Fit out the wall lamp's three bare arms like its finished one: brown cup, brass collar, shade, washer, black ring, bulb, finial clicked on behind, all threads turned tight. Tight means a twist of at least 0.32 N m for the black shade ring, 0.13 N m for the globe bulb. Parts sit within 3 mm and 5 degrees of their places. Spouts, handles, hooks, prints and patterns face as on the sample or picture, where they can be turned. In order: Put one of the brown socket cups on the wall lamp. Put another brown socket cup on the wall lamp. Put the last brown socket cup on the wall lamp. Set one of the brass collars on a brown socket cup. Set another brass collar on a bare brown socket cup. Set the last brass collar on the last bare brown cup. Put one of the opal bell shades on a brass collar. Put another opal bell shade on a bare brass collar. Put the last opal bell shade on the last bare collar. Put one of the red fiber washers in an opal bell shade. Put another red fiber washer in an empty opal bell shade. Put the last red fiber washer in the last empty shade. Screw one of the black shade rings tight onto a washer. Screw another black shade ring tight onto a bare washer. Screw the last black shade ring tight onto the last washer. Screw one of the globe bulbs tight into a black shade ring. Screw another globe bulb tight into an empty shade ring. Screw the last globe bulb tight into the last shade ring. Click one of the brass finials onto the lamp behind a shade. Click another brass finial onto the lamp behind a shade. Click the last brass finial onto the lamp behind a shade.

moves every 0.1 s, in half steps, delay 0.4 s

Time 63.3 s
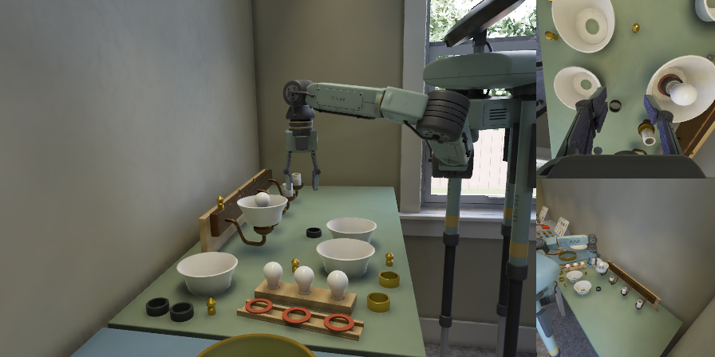C512 R520565524499600500400499501059e595519475

R539522396500470498500
R539520398500470500500
R539520396498468500500
R539524398498470500500
R536528400498470500500
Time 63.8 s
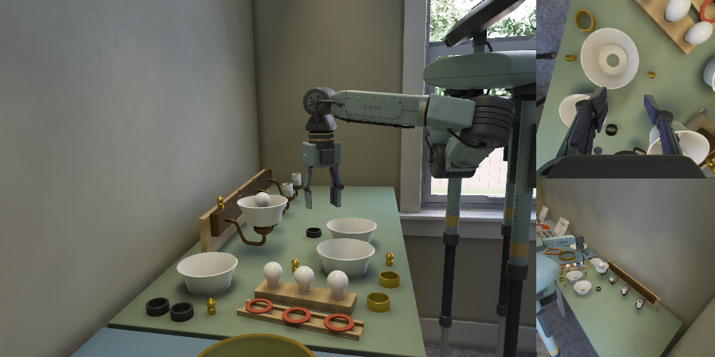C512 R531570498500600500404500473059e615523466

R539534398500470500500
R538540402500470500500
R537552406500472500500
R531562415498474500500
R525574434498480500500
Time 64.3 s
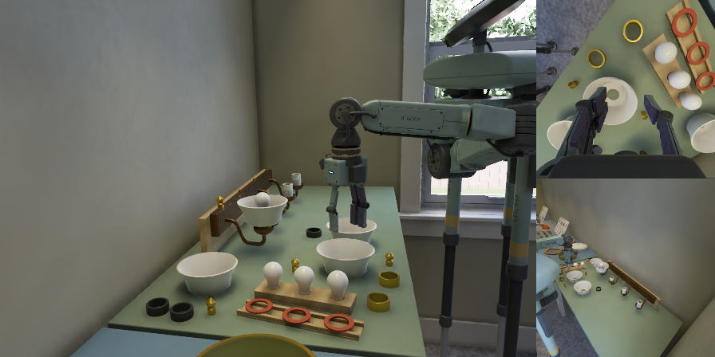C512 R541576471500600500414500448059e630527463

R519576453498486500500
R510560474
R505538489
R500520498500498500500
hold
